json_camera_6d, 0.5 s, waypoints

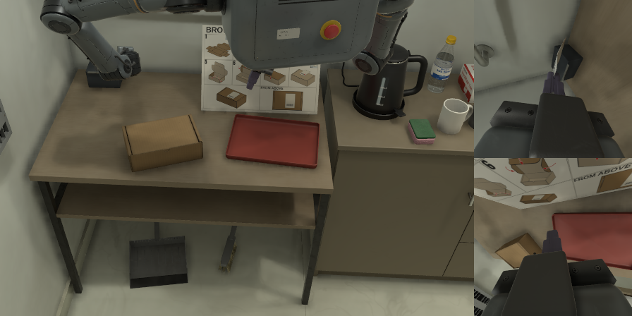R 45 -249 1805, -33 67 66, 94 29 17, 0. L -392 -338 1836, -29 -23 93, -5 97 23, 0. Base. Camera 1202, 2 -73 -68
{"right": {"position": [0.045, -0.249, 1.805], "rotation": [0.082, -0.681, 0.728, 0.941, 0.293, 0.168], "gripper": 0.000}, "left": {"position": [-0.392, -0.338, 1.836], "rotation": [0.957, -0.018, 0.289, -0.051, 0.972, 0.229], "gripper": 0.000}, "base": [0.000, 0.000, 0.000]}

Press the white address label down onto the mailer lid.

{"right": {"position": [0.045, -0.249, 1.805], "rotation": [0.082, -0.681, 0.728, 0.941, 0.293, 0.168], "gripper": 0.000}, "left": {"position": [-0.393, -0.339, 1.836], "rotation": [0.957, -0.018, 0.289, -0.051, 0.972, 0.229], "gripper": 0.000}, "base": [-0.005, 0.002, 0.120]}
